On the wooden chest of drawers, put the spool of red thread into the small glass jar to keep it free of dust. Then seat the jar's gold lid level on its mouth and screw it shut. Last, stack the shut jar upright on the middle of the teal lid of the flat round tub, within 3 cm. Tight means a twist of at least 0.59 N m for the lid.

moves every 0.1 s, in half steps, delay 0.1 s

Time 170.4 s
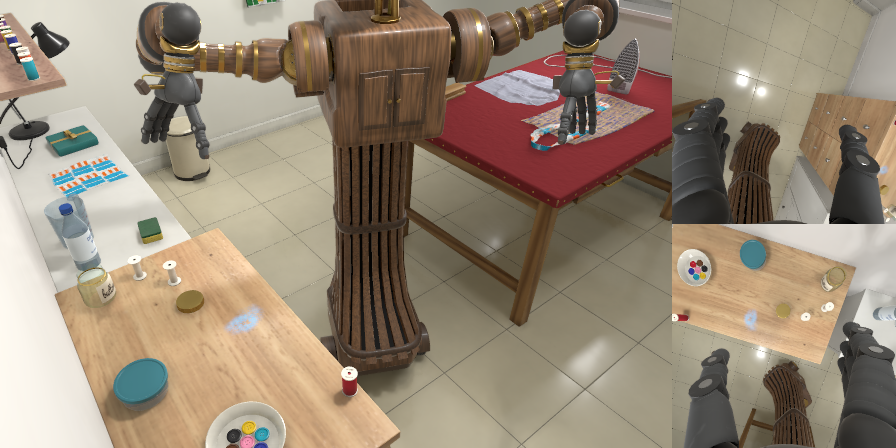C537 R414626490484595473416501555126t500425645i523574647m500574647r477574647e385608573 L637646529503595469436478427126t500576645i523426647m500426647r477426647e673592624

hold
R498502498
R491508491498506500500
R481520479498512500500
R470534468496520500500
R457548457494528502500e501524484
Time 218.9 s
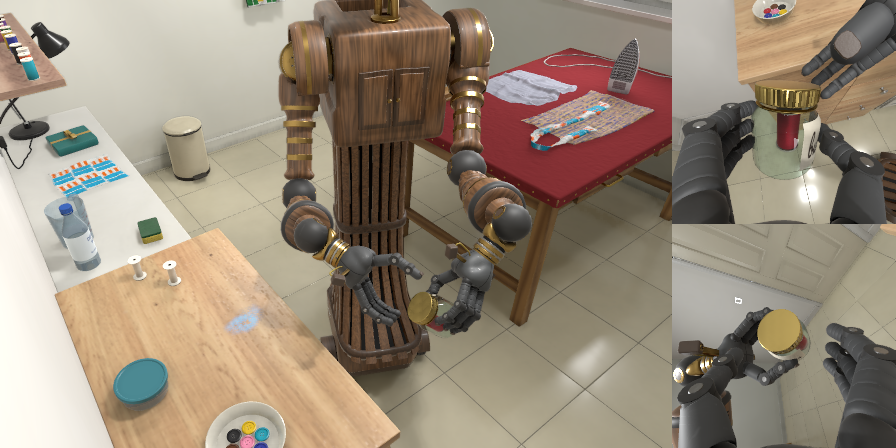C537 R529691440580526446453583470097t500442645i523556646m500556647r477556647e470703552 L547698434438568461464520591067t500544645i523462647m500459646r477460646e580677540

R551524485465494516500
R557524480
R549522481
R533516486 L498498500
R516508493
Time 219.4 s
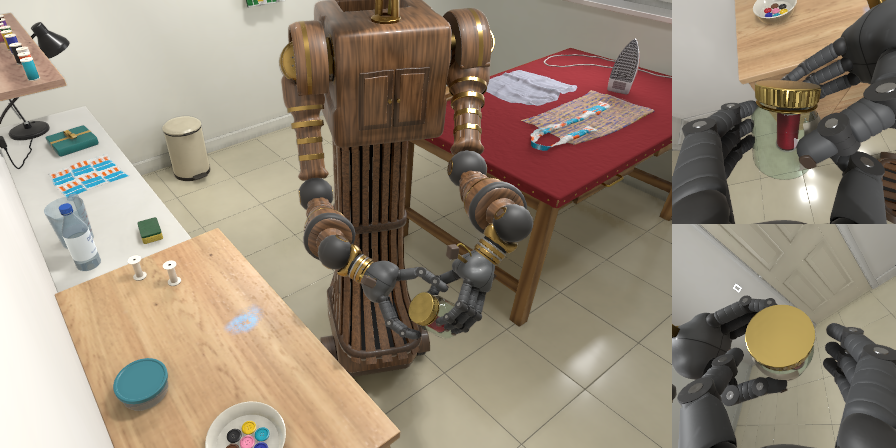C537 R542697435580522444447570451097t500442645i523556646m500556647r477556647e480701551 L547698434438568461465520591067t500544645i523462647m500459646r477460646e580677540

R504502500
L500498502
hold
Rt500504500i500495500m500497500r500497500
R500498502t500512500i500487500m500489500r500489500 L500498502
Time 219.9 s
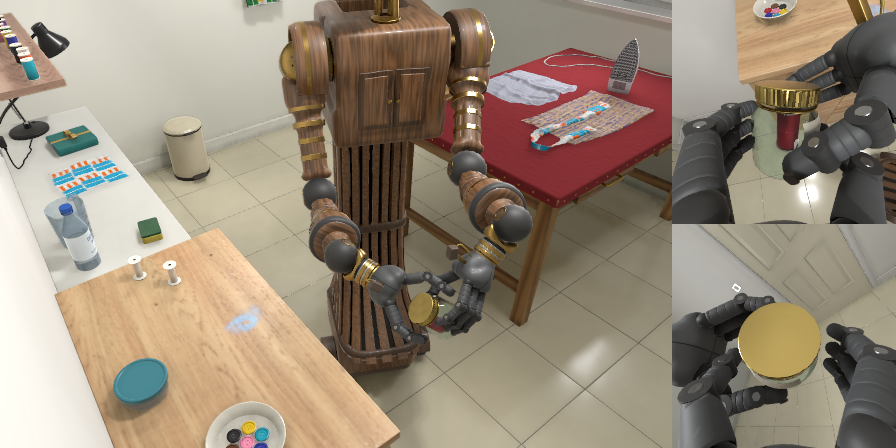C537 R544699434580522444447570452097t500442645i523556646m500556647r477556647e482701550 L548698434438568461464520591067t500544645i523462647m500459646r477460646e580677540

hold
Rt500509500i500487500m500489500r500489500
Rt500506500i500488500m500489500r500489500
Rt500504500i500489500m500489500r500488500
Rt500494500i500495500m500499500r500490500
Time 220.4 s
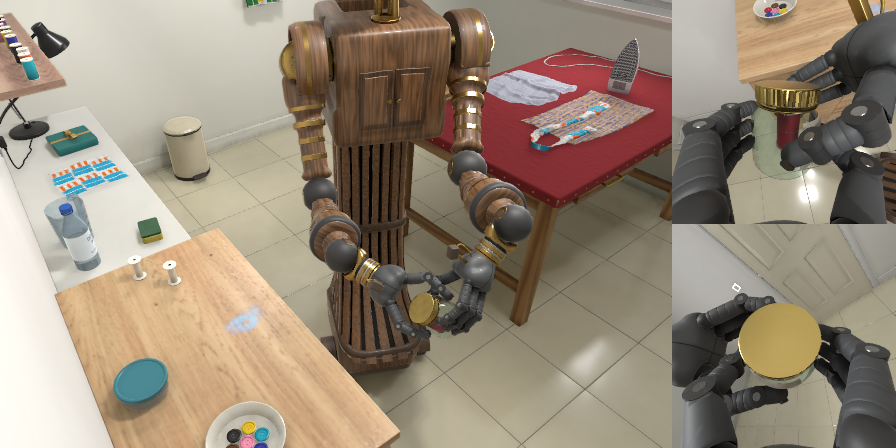C537 R544699434580522444447570452072t500453645i523538646m500543647r477541647e482701550 L548698434438568461464520591067t500544645i523462647m500459646r477460646e580677540

Rt500502500i500498500m500498499r500499499
Rt500517499i500493499m500493499r500494499 Li500519497m500520497r500518498
Rt500530495i500486497m500485497r500486497
Rt500532494i500483497m500483498r500483497
Rt500533493i500479496m500478497r500478496
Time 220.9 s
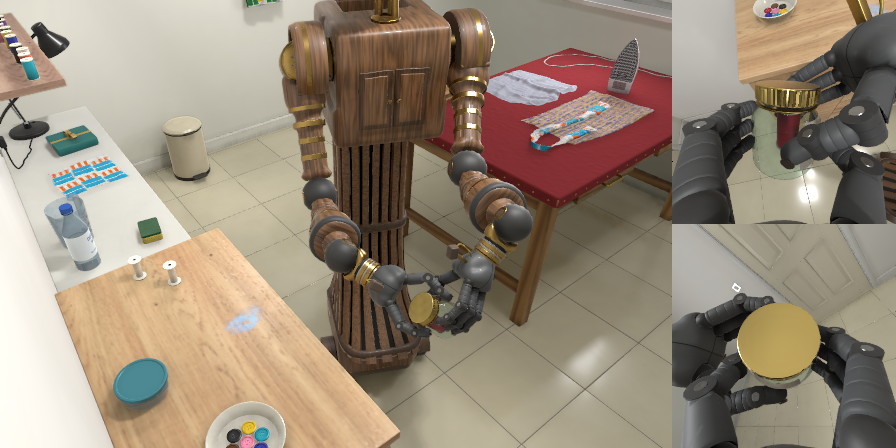C537 R544699434580522444447570452069t500455645i523536646m500541647r477538647e482701550 L547698434438568461465520591067t500544645i523462647m500459646r477460646e580677540

hold
hold
R498498500 Lt500483498i500510499m500510499r500509499
R496498502 L500496504t500499500i500501500m500500501r500500501
R496498502 L502494504t500502500i500499500m500499500r500499500
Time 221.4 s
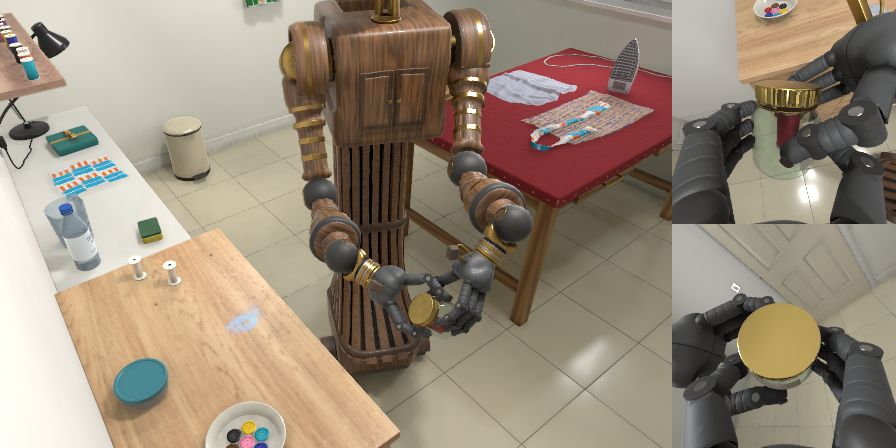C537 R544699434580522444447570452068t500455645i523535646m500540647r477538647e482701550 L547698434438568461465520591067t500544645i523462647m500459646r477460646e580677540

Lt500502500i500497500m500497500r500497500
L506498500t500503500i500496500m500496500r500496500
R496500496 L508496501t500507500i500489500m500492500r500492500
R475500492500502500500 L517484509t500517500i500482500m500485500r500484500
R453502485500504502500 L525470518t500515500i500479500m500482500r500482500
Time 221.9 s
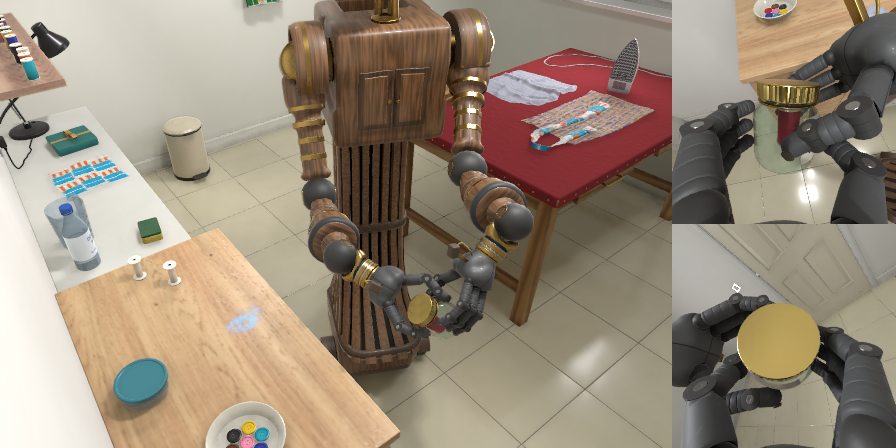C537 R543699434580522444447570452068t500455645i523534646m500540647r477537647e482701550 L548697434438568461464520591077t500549645i523457647m500454647r477455646e580677540

R429498483500506506500 L532460526t500513500r500486500
R415496484503510512500 L536456528r500492500
R405492486503514514500 L538456526
R401488486503516516500 L536458524t500501500
R401488486503516518500 L531464522
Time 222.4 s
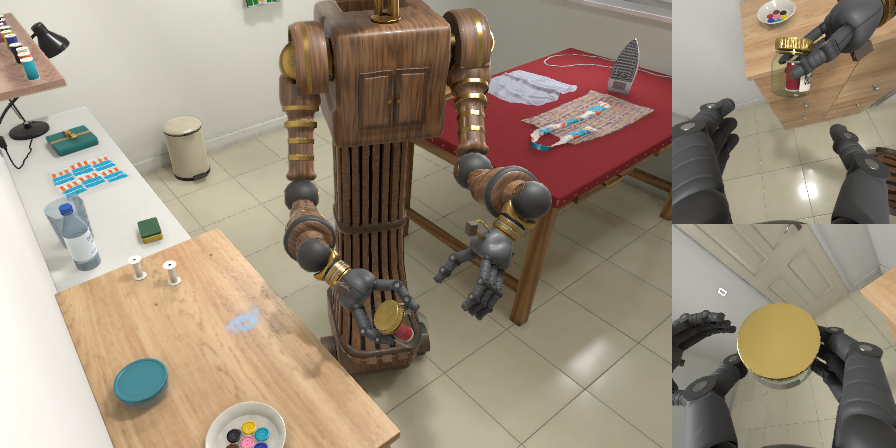C537 R523699429573529439438566458068t500455645i523535646m500540647r477537647e468700548 L557687440438568461464520591110t500565645i523437647m500437647r477437647e585680542

R403488486503518518500 L523472517
R403488486505518518500 L513484509
R401488486505518518500 L504494504
R401486486503518518500
R403486488503518518500
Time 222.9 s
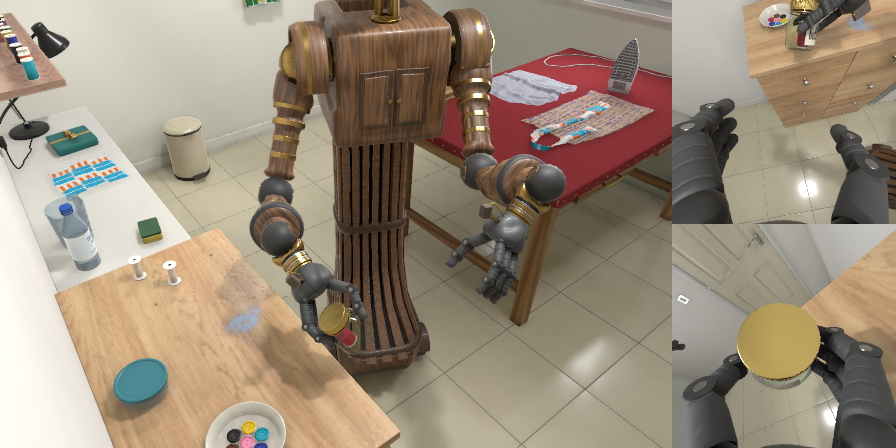C537 R492696424554544429420554473068t500455645i523534646m500540647r477537647e447696547 L563681444438568461464520591111t500565645i523436647m500437647r477436647e589680542

R403488486503518518500 L500498502
R401488484503518518500 L498498500
R399490485505518518500 L498500498
R401490486505518518500
R403488486503518520500
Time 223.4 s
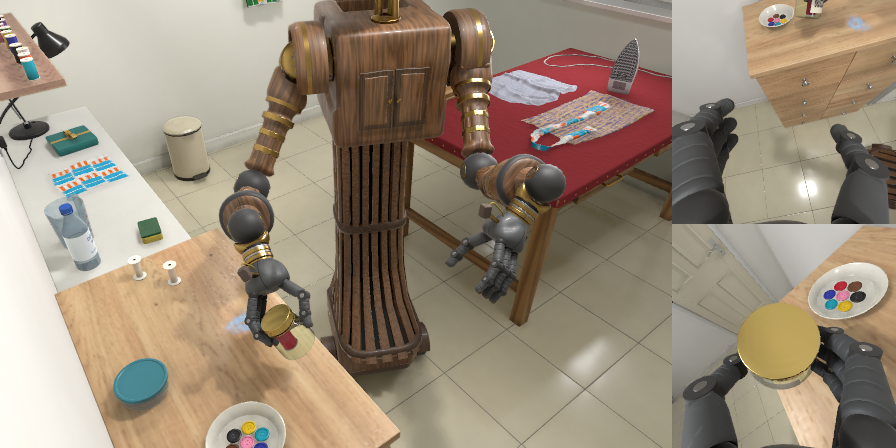C537 R464694420533555423409540490068t500455645i523534646m500540647r477537647e433688546 L563681443438568461465519591111t500565645i523436647m500437647r477436647e589680542

R405486486503518520500
R405486488503518518500
R405488486503518518500
R403488484505518518500
R403490484505518518500
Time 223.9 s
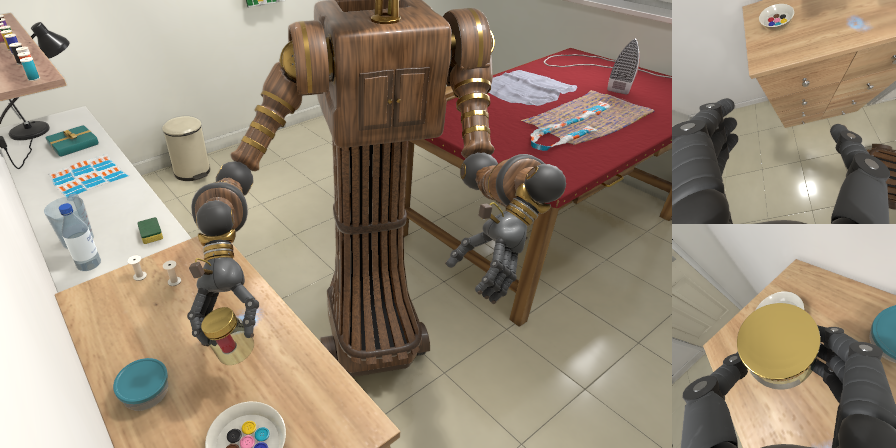C537 R436691416509562422403524508068t500455645i523534646m500540647r477537647e425681543 L563681444438568461465520591111t500565645i523436647m500437647r477436647e589680542

R403490486503518518500
R403488486503518518500
R405492486503518518500
R405498490503518518500
R417512491503514516500 L500498502
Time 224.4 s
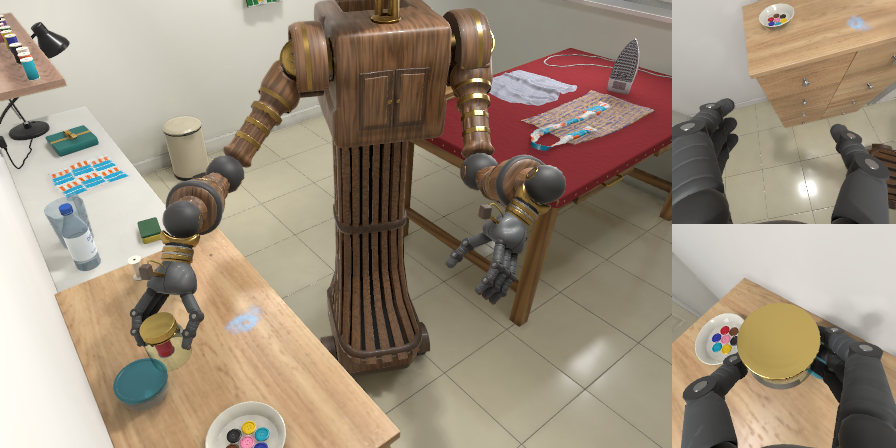C537 R408689412485564425403507525068t500455645i523534646m500540647r477537647e421674538 L563681444438568461465519592111t500565645i523436647m500437647r477436647e589680542

R439526488503510514500 L502498500
R469536490503506508500 L504500498
R494536496
R502522502
hold
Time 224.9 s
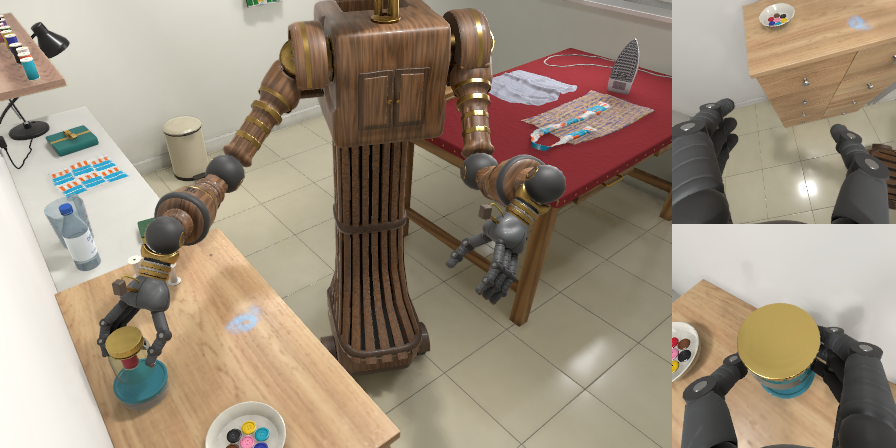C537 R396697410475565428405499531068t500455645i523534646m500540647r477537647e423674536 L563681443438568461464519591111t500565645i523436647m500437647r477436647e589680542

hold
R498498504500502500500 L498498502
hold
hold
hold
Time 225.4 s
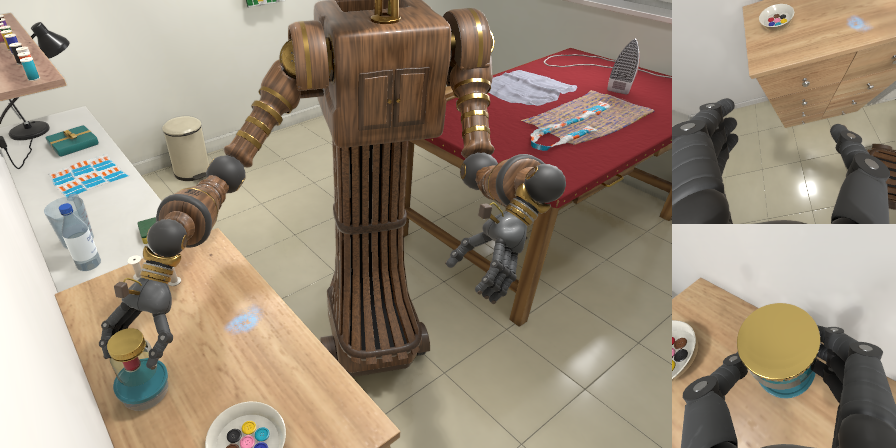C537 R396697411475564428405499532068t500455645i523534646m500540647r477537647e423674536 L563681443438568461465520591111t500565645i523436647m500437647r477436647e589680542

hold
L502500502
L504500500
R500496502
L500498502
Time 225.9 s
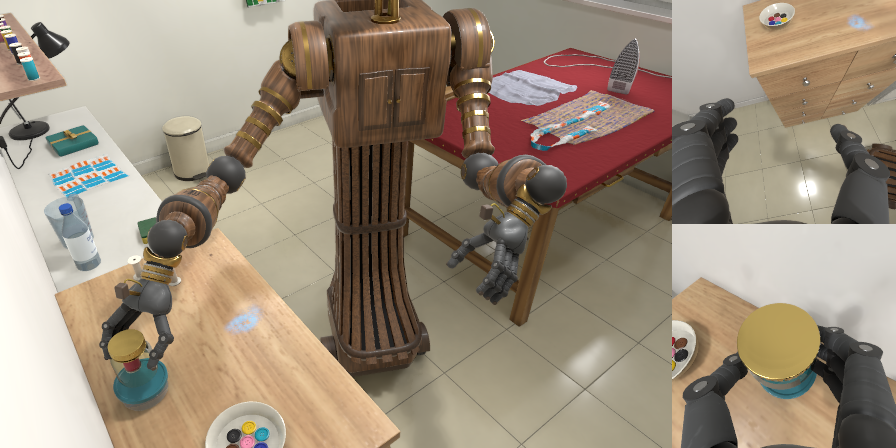C537 R397697410475565428405499532068t500455645i523534646m500540647r477537647e423674536 L564681443438568461464519591111t500565645i523436647m500437647r477436647e590680542

L498498502
hold
R498508502
R498520502498500502500
R498528502
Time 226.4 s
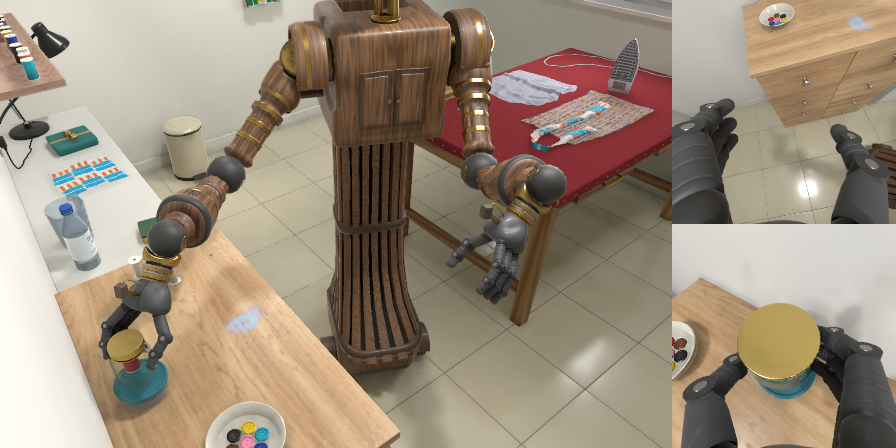C537 R396699410475564428405498532068t500455645i523534646m500540647r477537647e424675537 L563681443438568461465520591111t500565645i523436647m500437647r477436647e590680542

R498528502498500500500
R500520502498500500500 L500500500
R502508500 L502500500
hold
hold
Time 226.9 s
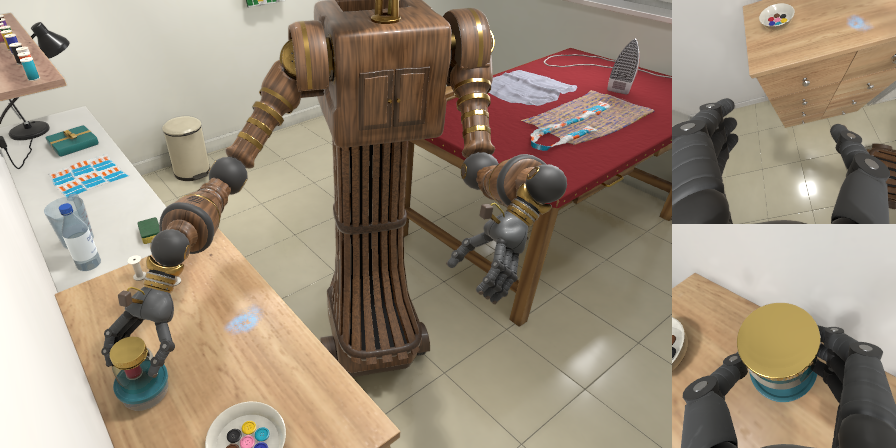C537 R395703410474563427405498532068t500455645i523535647m500540647r477537647e424676537 L564681443438568461465520591111t500565645i523436647m500437647r477436647e590680542

R498504502
Rt500517498i500490498m500490499r500490499 L498498500
R502504500t500501500i500500501m500500501r500499500 L500500500
Rt500499500i500502500m500502500r500501500
R502502500t500498500i500503500m500503500r500503500
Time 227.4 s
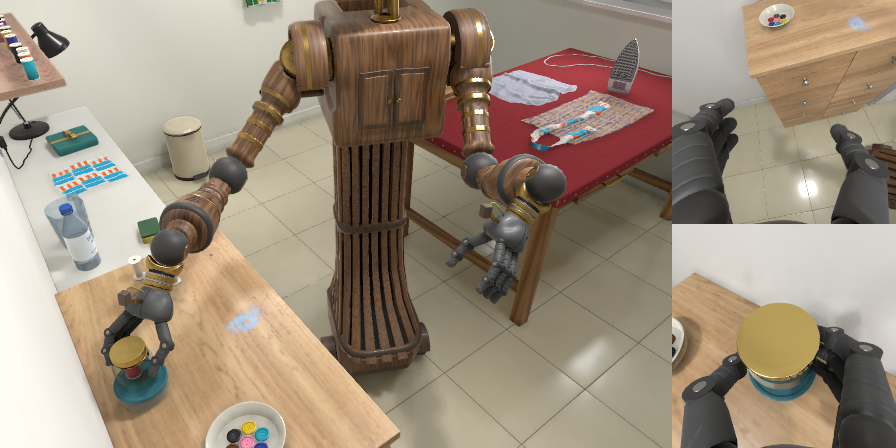C537 R395703411474563427405498532069t500453645i523535647m500540647r477538647e424676538 L563681444438568461465520591111t500565645i523436647m500437647r477436647e590680542

R502502502t500497500i500503499m500503499r500503500
R500500504t500492500i500512500m500508500r500511500
R503492510t500484500i500523499m500515500r500519500
R506478524i500524499m500517500r500519500
R508466538t500491500i500514499
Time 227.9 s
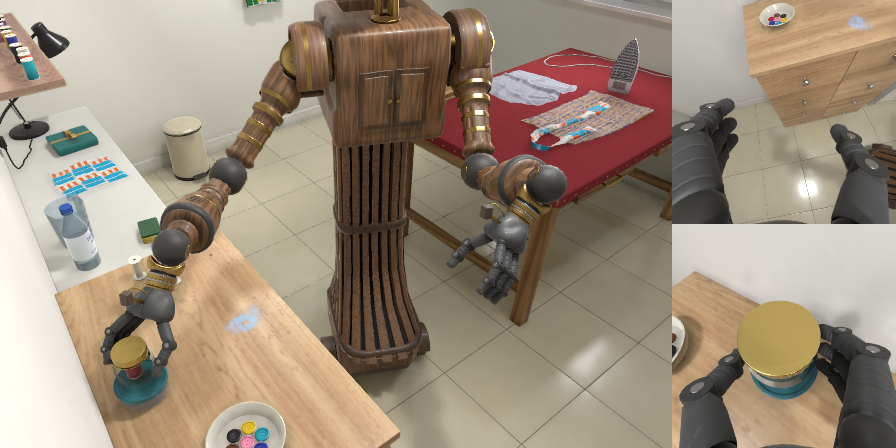C537 R396702412474563427405498532092t500443645i523552647m500553647r477553647e422677540 L563681443438568461465520591111t500565645i523436647m500437647r477436647e590680542

R513456545i500505500m500506499
R515448547
R517444549 L500498502
R515448545500498500500 L500498500
R510458537 L498500498
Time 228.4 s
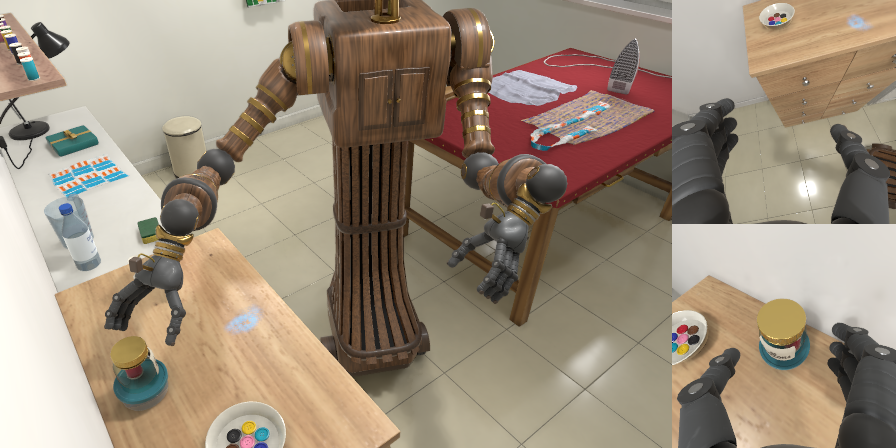C537 R400691423474563427405498532106t500438645i523562647m500561646r477561647e413675549 L564681444438568461464520591111t500565645i523436647m500437647r477436647e590680542

R506472524
R503488510 L498500498
R500496502 L500498500
hold
hold
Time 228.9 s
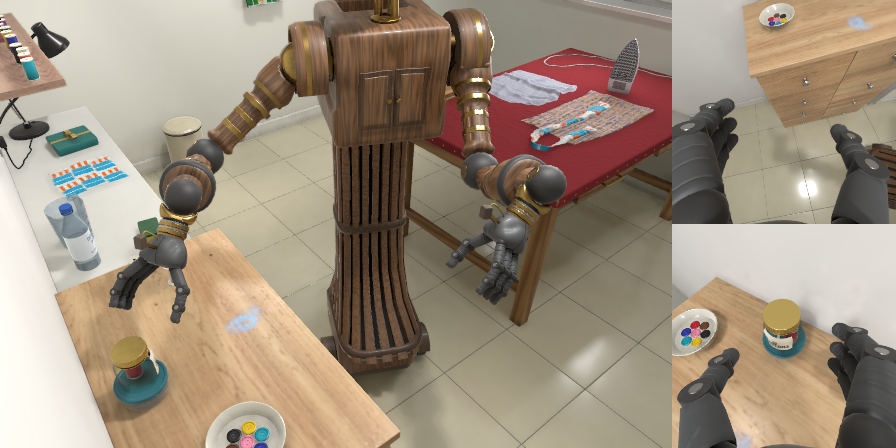C537 R402684429475563427405498531107t500437645i523562647m500561646r477561647e407671554 L563681443438568461465520591111t500565645i523436647m500437647r477436647e590680542

hold
R502500500 L502500502
R504500498
hold
R500498502 L500498502
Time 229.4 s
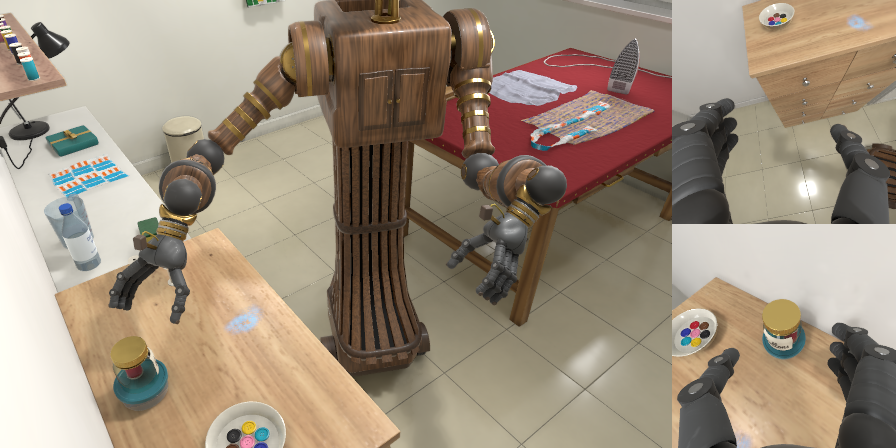C537 R402684429475563427405498531107t500437645i523562647m500561646r477561647e407671554 L563681443438568461465520592111t500565645i523436647m500437647r477436647e589680542

R502500498500500500500 L502498500
hold
L502500500
hold
hold
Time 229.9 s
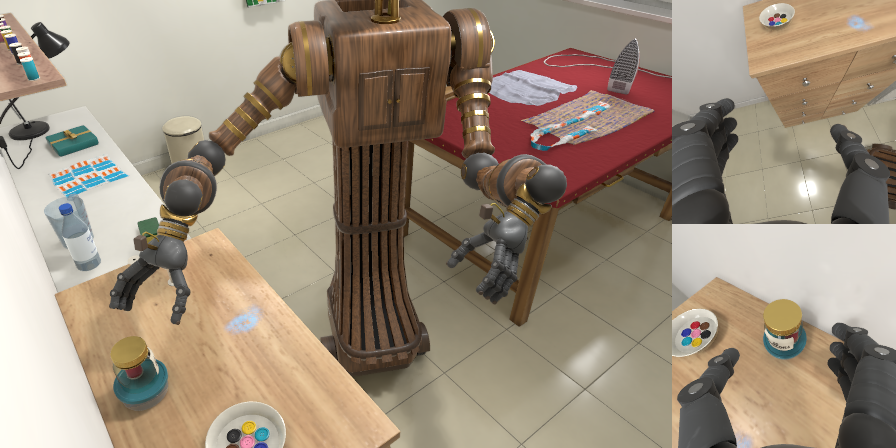C537 R402685428475563427405498531107t500437645i523562647m500561646r477561647e408672553 L563681443438568461464520591111t500565645i523436647m500437647r477436647e590680542

hold
hold
L498500498
hold
hold
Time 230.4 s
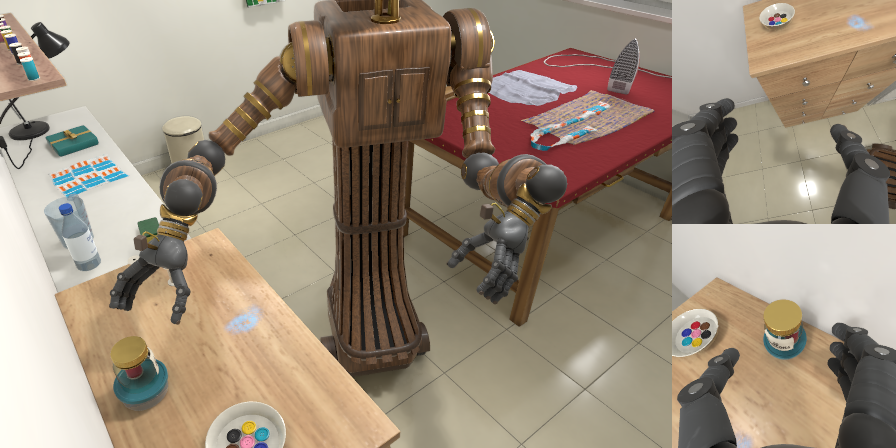C537 R402684428474563427405498531107t500437645i523562647m500561646r477561647e407671553 L563681443438568461465519591111t500565645i523436647m500437647r477436647e590680542

L500498502
hold
R500498502 L500498504
R498500500 L498500500
hold
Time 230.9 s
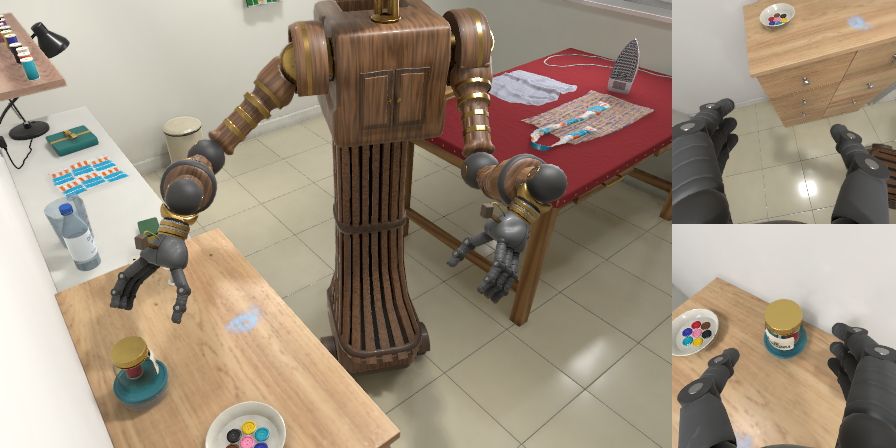C537 R402684429475563427405498531107t500437645i523562647m500561646r477561647e408671553 L564681444438568461464520591111t500565645i523436647m500437647r477436647e590680542

R498500500
hold
L500498502
hold
hold
L502500500
R502498500
hold
R500498502 L500498502
R502500498 L502500500
L504500500
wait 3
R500498502
R498498502 L496500500
done
